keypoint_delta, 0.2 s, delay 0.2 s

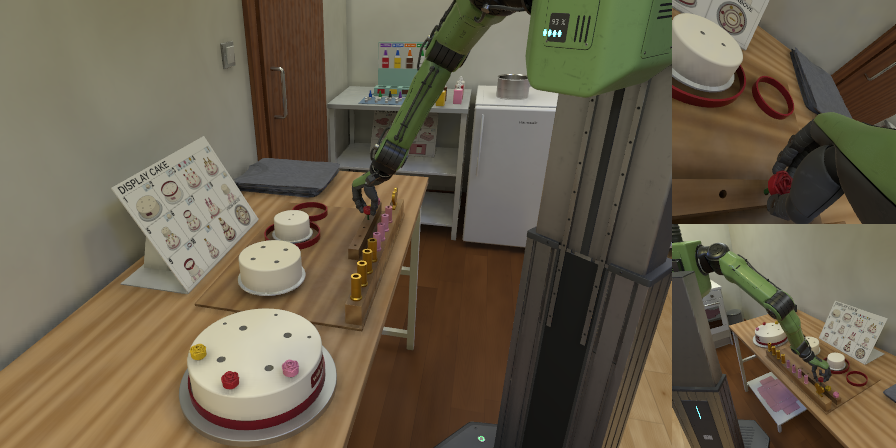R 75 602 1323, 13 98 12, -66 -1 75, 20, tips 15 27 124, 24 62 126, 6 62 126, -10 42 57. Base. Camera 676, -1 44 90, 100 3 0

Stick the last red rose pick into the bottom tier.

R467452431490499520504500491t502517496i499491498m500492497r500501498 B500500500
